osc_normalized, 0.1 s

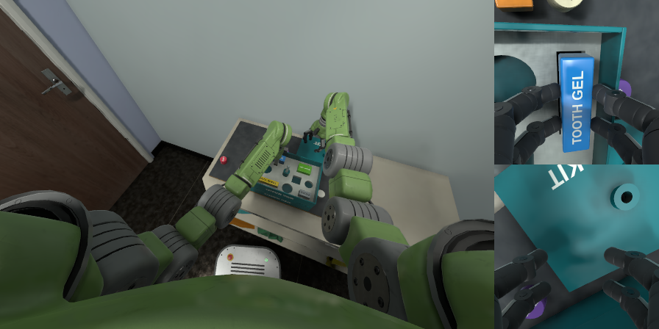R 664 -303 113, 0 1 -100, -77 -64 -1, 54, tips 18 -35 147, 18 35 147, -18 35 147, -18 -35 146. L 572 -102 117, 29 -10 -95, 90 -30 31, 27, tips 19 21 147, 18 -22 147, -18 -22 146, -18 22 146. Base. Camera 104 3 787, 52 4 -85, 7 -100 0

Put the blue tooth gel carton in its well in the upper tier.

[0.000, 0.000, 0.000, 0.000, 0.000, 0.000, 0.14, 0.000, 0.000, 0.000, 0.000, 0.000, 0.000, 0.000, 0.000, 0.000, 0.000, 0.000, 0.000, 0.001, 0.007, -0.014, 0.000, 0.000, 0.000, 0.81, 0.000, 0.000, 0.000, 0.000, 0.000, 0.000, 0.000, 0.000, 0.000, 0.000, 0.000, 0.000, 0.000, 0.000, 0.000]
